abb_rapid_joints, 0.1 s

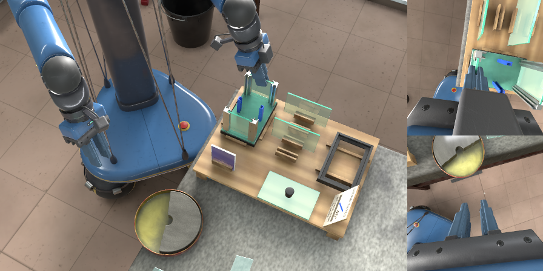R joints -10 0 98 0 -76 150, 517 -140 180, 37 6 -93, 60 -77 19, 22. L joints 8 -13 105 -12 -77 37, 407 305 144, 24 23 -94, 70 -72 0, 3. Torso joints 826. Base. Camera 1075 -43 1091, -50 14 -85, 31 95 -3
T_ROB_R: MoveAbsJ [-9.8,0.5,98.0,0.0,-76.5,150.0], vmax, fine, tool0;
T_ROB_R: g_MoveTo 21.9;
T_ROB_L: MoveAbsJ [7.8,-12.7,105.1,-11.8,-76.7,37.5], vmax, fine, tool0;
T_ROB_L: g_MoveTo 2.7;
Set_torso [825.6];
Set_base [0.0,0.0,0.0];

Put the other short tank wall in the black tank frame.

T_ROB_L: MoveAbsJ [7.7,-12.7,105.1,-11.8,-76.7,37.5], vmax, fine, tool0;
T_ROB_L: g_MoveTo 19.7;
